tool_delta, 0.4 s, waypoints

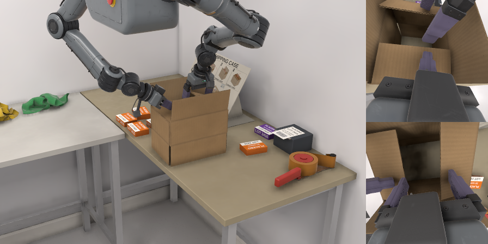R 56 741 1862, -14 96 24, 85 -1 53, 94. L -30 757 1818, 77 57 29, 36 0 -93, 0. Base. Camera 972, 0 41 91, 100 -1 0

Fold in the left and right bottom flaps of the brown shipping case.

R492493529501499500499 L491499503500499500500 B500500500
